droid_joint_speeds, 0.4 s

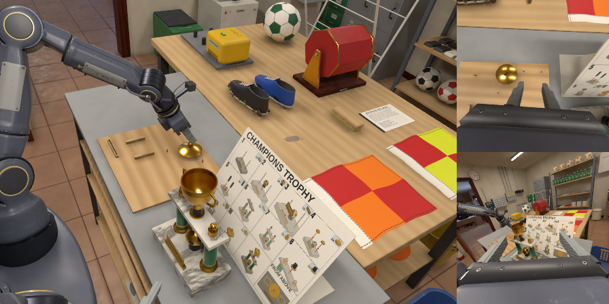R joints 19 -18 -45 120 58 92 64, 283 -343 358, 75 66 -7, 65 -75 -12, 110. L joints 23 25 33 101 126 -38 33, 559 228 177, 50 -4 -87, -6 -100 1, 38. Torso joints 539. Base. Camera 155 -562 876, 44 62 -65, 86 -50 10

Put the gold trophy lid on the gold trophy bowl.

[0.00, 0.00, 0.00, 0.00, 0.00, 0.00, 0.00, 0.00, -0.25, 0.19, -0.73, 0.06, -1.10, 0.48, 1.45, 0.66, 0.000, 0.000, 0.000, 0.000]
